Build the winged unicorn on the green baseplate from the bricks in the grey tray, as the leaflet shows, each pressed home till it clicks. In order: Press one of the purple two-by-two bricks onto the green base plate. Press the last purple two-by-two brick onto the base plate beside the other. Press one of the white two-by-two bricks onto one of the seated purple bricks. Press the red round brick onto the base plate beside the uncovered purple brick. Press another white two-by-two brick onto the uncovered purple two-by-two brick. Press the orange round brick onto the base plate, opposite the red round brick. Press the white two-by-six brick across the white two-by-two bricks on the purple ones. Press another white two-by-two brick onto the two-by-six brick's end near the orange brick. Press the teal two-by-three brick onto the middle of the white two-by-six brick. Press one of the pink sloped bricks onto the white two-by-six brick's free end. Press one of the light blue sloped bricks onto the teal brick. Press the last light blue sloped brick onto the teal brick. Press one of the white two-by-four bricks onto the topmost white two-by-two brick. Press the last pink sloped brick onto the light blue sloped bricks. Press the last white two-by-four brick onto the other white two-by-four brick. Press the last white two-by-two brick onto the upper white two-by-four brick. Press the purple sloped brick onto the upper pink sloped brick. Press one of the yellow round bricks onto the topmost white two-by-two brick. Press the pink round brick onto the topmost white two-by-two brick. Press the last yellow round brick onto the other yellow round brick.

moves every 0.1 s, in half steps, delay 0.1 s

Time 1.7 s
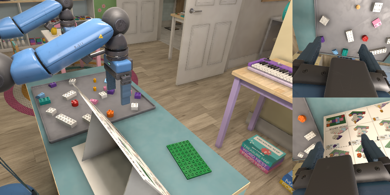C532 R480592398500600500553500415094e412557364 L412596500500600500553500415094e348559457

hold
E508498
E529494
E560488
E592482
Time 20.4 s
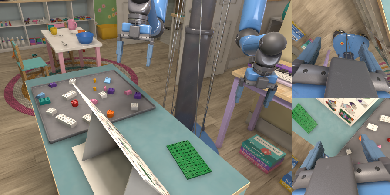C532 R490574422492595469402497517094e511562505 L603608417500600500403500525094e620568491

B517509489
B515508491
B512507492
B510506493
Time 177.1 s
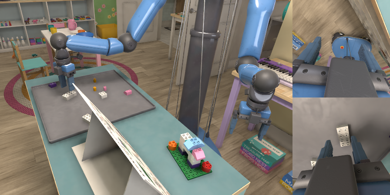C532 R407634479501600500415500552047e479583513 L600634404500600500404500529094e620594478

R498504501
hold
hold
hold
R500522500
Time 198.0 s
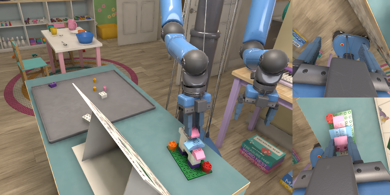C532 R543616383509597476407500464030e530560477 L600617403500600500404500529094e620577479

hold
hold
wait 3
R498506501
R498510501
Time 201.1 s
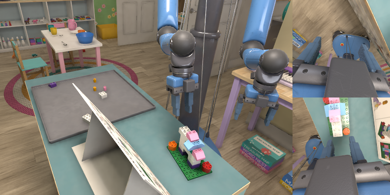C532 R531606402510598481411500455047e524569490 L600617404500600500404500529094e621577478

R425512576506488504500
R421514571506488504500
R417516566506486504500
R413514561506486504500
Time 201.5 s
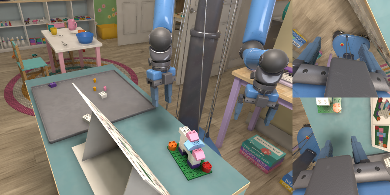C532 R513609417509599485416499446047e519574502 L600617404500600500404500529094e621577478

R410514554508488503500
R407514547506488504500
R401514538506486504500
R400512530506486504500
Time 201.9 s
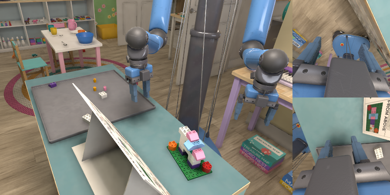C532 R492612428508599491422500438047e514575506 L600617404500600500404500529094e621577478

R399512522505488507500
R396514516505488507500
R396514510504488505500
R398516503504488505500
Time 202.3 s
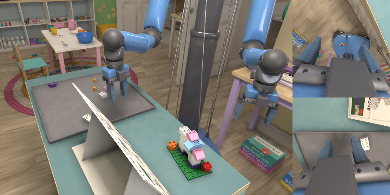C532 R470615432505600495428500430047e506573503 L600617404500600500404500529094e621577479

R402528499504488505500
R409542494504488505500
R428558493505490507500
R448568493503490507500
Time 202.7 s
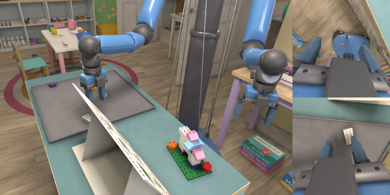C532 R451622431503600498434501425047e498568497 L600617404500600500404500529094e621577479

R472562496502492504500
R490546497502494504500
R499524498
R502506499
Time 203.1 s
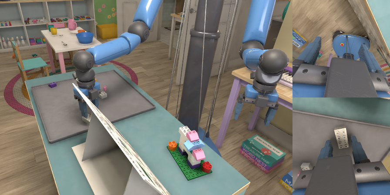C532 R446635430500600501439501421047e493564493 L600617404500600500404500529094e620577479

hold
hold
hold
R500522500
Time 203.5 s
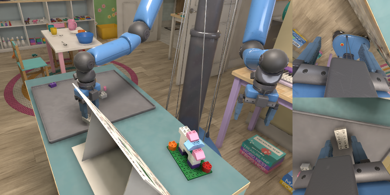C532 R446635430500600500439500421047e493565494 L600617404500600500404500529094e620577479

R498544501
R498546501
R498536501
R500520500
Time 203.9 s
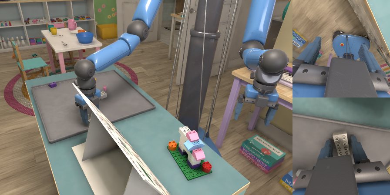C532 R446643430500600500439500421047e492563492 L600617404500600500404500529094e621577478

hold
hold
R500498500500500500460
R500500500500500500460
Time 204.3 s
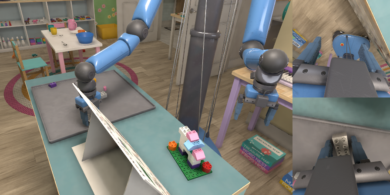C532 R446645430500600500439500421047e492562491 L600617404500600500404500529094e621577478

R500500500500500500460
hold
R500498500500500500461
hold
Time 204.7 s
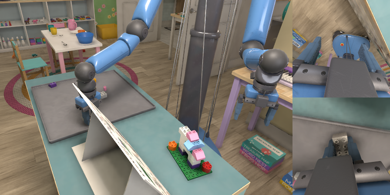C532 R446645430500600500439500421030e492562491 L600617404500600500404500529094e621577478

hold
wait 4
R500478500
R501452502
R510428504500504500500
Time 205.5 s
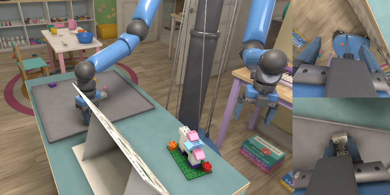C532 R445641430500600500439500421030e493564493 L600617403500600500404500529094e621577478

R522416506500506500500
R552426511500510500500
R580446517500512500500
R597464516501514497500
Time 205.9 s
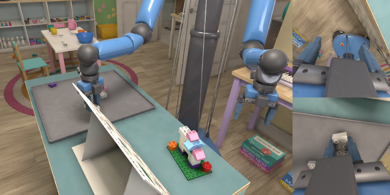C532 R454625432499600499434499425030e501570500 L600617404500600500404500529094e620577478

R604474512501514497500
R606482505502514499500
R607486497502514499500
R606486489499514498500
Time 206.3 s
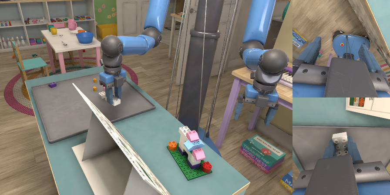C532 R476620434499600500426499432030e511575506 L600617404500600500404500529094e620577478

R605486481499516498500
R602484474501516497500
R600484466502514499500
R597484456500514500500
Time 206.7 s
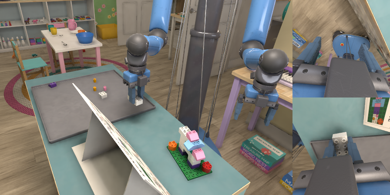C532 R499616429500600500419500441030e518575504 L600617404500600500404500529094e620577478

R591484448499516498500
R585484439499516498500
R583484434499514498500
R579484429499514498500
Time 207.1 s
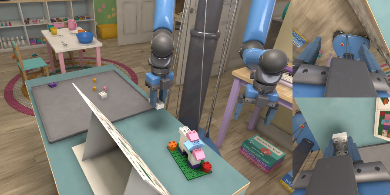C532 R517613419500600500413500450030e522572497 L600617404500600500404500529094e620577478

R573486425500514500500
R564492424498512501500
R555498428497510499500
R538508444499508498500
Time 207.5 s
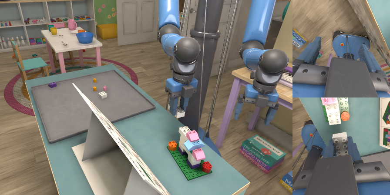C532 R535611401500600500408500460030e529560478 L600617404500600500404500529094e620577479

R522514463500506500500
R510510483
hold
hold
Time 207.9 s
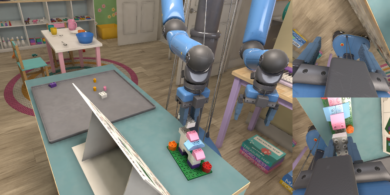C532 R539613393500600501407500464030e531556473 L600617403500600500404500529094e620577479

R499500503
hold
hold
hold
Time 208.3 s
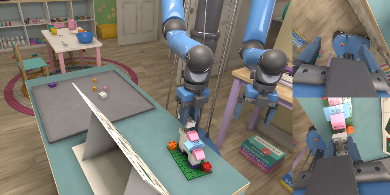C532 R539613394500600500407500464030e531556473 L600617404500600500404500529094e620577479

R499512498
R498524496
R500526496
R501520497
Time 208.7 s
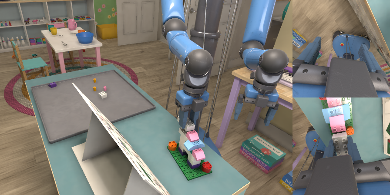C532 R539616393500600501407500464030e531556472 L600617404500600500404500529094e621577478

R502514499
R500510500
R500508500
R500510500
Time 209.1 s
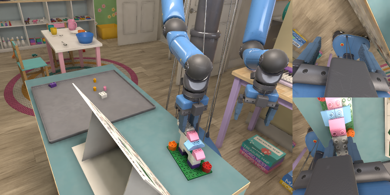C532 R539620393500600500407500464030e531555472 L600617404500600500404500529094e621577478

R501518502
R501526502
R501528502500502500500
hold
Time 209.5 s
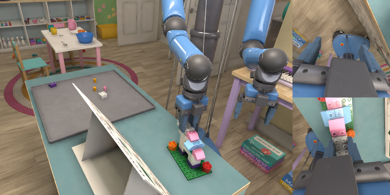C532 R539620393500600500407500464030e531554471 L600617404500600500404500529094e620577479

R499528503500500500500
hold
hold
R501516502
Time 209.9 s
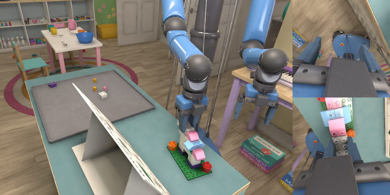C532 R539620393500600500407500464030e531554471 L600617404500600500404500529094e621577479

R501506502
R501502502
hold
R502502504
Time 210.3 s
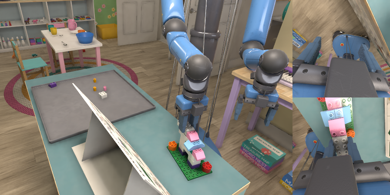C532 R539620392500600500407500464030e531556472 L600617403500600500404500529094e621577478

R504502505
R503504501
R500504500
hold
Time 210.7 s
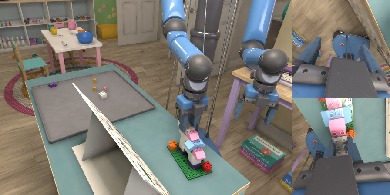C532 R540620393500600500407500464030e531555472 L600617404500600500404500529094e621577478

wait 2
R498508501
R498516501
R498524501
R498524501
hold
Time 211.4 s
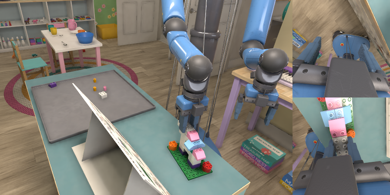C532 R540621393500600499407500464030e531555472 L600617404500600500404500529094e621577479

hold
R498510501
R498502501502500499510
R498500501502500499509
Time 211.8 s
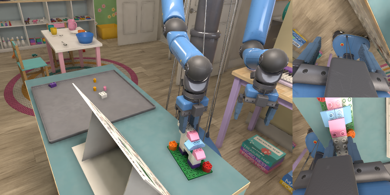C532 R540621393500600500407500464030e531555472 L600617404500600500404500529094e621577479

hold
hold
hold
hold
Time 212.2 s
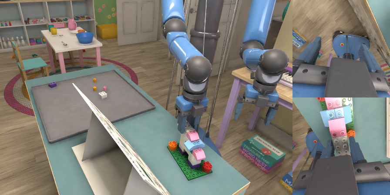C532 R540621393500600500407500464039e531555472 L600617404500600500404500529094e621577478

R500494500
R500476500
R497456503500502500500
R482448520500508500500
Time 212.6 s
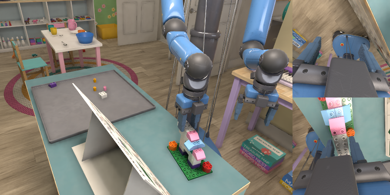C532 R540617393500600500407500464039e531556472 L600617403500600500404500529094e620577478

R462454539500516500508
R442478558500524500500
R427502571501528502500
R421516577501530502500
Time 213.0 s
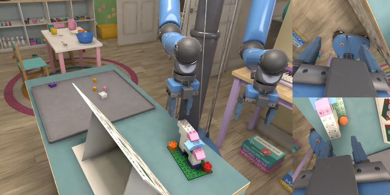C532 R528610405500600499402500480047e526565484 L600617404500600500404500529094e621577478

R423520577502530499500
R424522578502530499500
R425520576500530500500
R425520576501530502500
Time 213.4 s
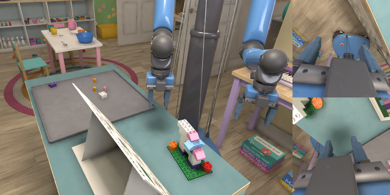C532 R511615422501600499400501504047e520573500 L600617404500600500404500529094e620577478

R425520576501528502500
R425518576500528500500
R423518577502530499500
R423520577503530501500
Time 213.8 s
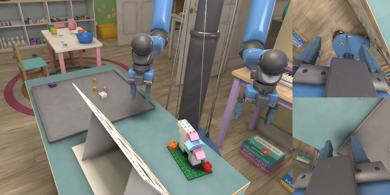C532 R494619439501600499403501526047e517577513 L600617404500600500404500529094e621577478

R425520576501530502500
R425520576501530502500
R424520574500528500500
R424518574500528500500
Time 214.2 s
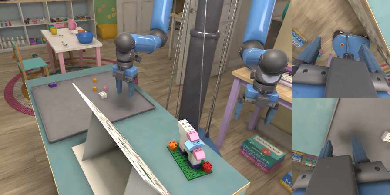C532 R479623454500600500411500545047e517579521 L600617404500600500404500529094e621577478

R424518574501530502500
R424520574501530502500
R424520574501528502500
R427524571503528501500
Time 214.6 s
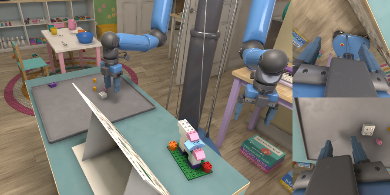C532 R460628472500600499425501566047e517580528 L600617404500600500404500529094e621577478

R435528563503526501500
R452530546501520502500
R470528527501514502500
R486518512
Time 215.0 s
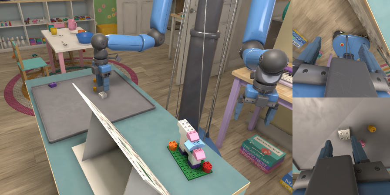C532 R449634483500600500436500577047e515580528 L600617404500600500404500529094e621577478

R497506503500502500500 L500500500
hold
hold
hold
R500522500
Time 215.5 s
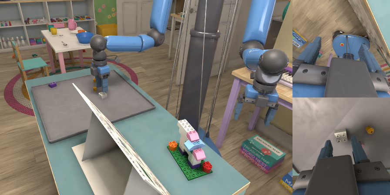C532 R449635483500600500437500578047e515580528 L600617404500600500404500529094e620577478

R500542500
R500544500
R500536500
R502522499
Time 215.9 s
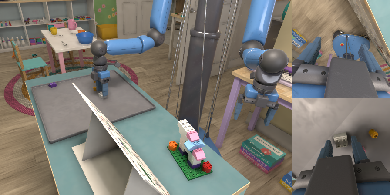C532 R449642483500600500437500578047e515580528 L600617404500600500404500529094e620577478

hold
hold
R500498500501500502460
R500498500500500500460
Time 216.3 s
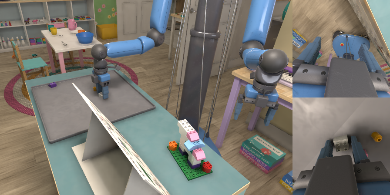C532 R449645483500600500437500578047e515580528 L600617404500600500404500529094e620577478

R500500500500500500460
R498500501500500500460
R500500500500500500469
hold
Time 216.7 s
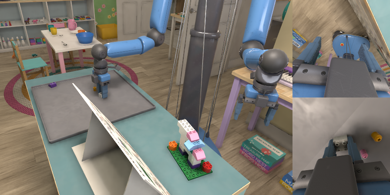C532 R449645483500600500437500578030e515580528 L600617404500600500404500529094e620577478

hold
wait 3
R500478500
R503454497
R522446480500502500500
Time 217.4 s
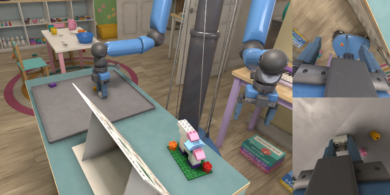C532 R449640483500600500437500578030e515580528 L600617404500600500404500529094e620577478

R544448459500506500500
R560458441500506500500
R571468430499506498500
R574476427499508498500
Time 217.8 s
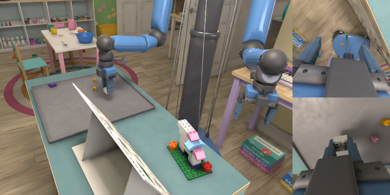C532 R462630471499600500441500580030e518580528 L600617404500600500404500529094e620577478

R574478427499508498500
R574478427499506498500
R575478429499506498500
R574478427500508500500
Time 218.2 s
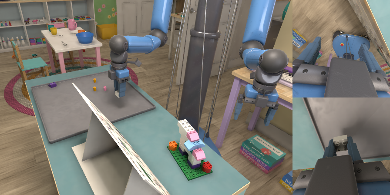C532 R478625455500600500445500584030e518579523 L600617404500600500404500529094e620577478

R574480427500508500500
R573478425499508498500
R574478427499508498500
R574478427499506498500
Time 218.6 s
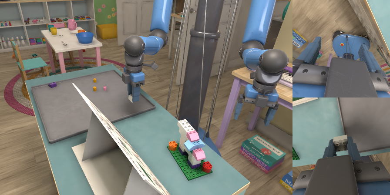C532 R495621438500600501450499587030e518577513 L600617404500600500404500529094e620577478

R574478427497506499500
R574478427497508499500
R574478427500508500500
R574478427500506500500
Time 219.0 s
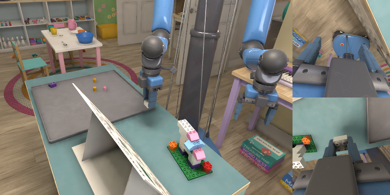C532 R509617424500600500455500589030e519575504 L600617404500600500404500529094e620577478

R574478427499506498500
R572478428499508498500
R573478429500508500500
R570484433498506501500
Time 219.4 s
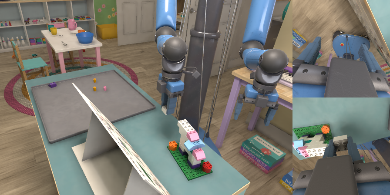C532 R527611406500600501460499592030e526565484 L600617404500600500404500529094e620577478

R565490437497506499500
R548502453
R529512471499502498500
R513512488
